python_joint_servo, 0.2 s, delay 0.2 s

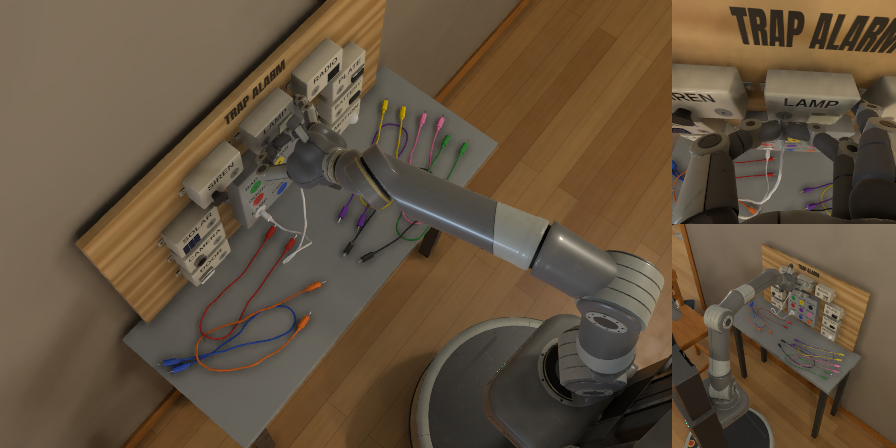R joints -42 9 -25 89 -22 35 102, 743 192 348, 81 9 -58, 11 -99 0, 5, tips 0 -16 159, 30 95 176, 0 13 161, -30 95 176. Torso joints 497. Base. Camera 237 573 1490, 25 -29 -92, -70 -71 3
arm.servo_j([-0.725, 0.157, -0.431, 1.553, -0.383, 0.610, 1.775])
arm.gripper.move(0.005)
arm.move_thumb(0.000, -0.016, 0.159)
arm.move_index(0.030, 0.095, 0.176)
arm.move_middle(0.000, 0.013, 0.161)
arm.move_ring(-0.030, 0.095, 0.176)
torso.move(0.497)
base.move(0.000, 0.000, 0.000)

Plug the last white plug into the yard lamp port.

arm.servo_j([-0.763, 0.179, -0.486, 1.536, -0.336, 0.604, 1.740])
arm.gripper.move(0.000)
arm.move_thumb(0.000, 0.002, 0.147)
arm.move_middle(0.000, -0.015, 0.141)
arm.move_ring(-0.030, 0.094, 0.177)
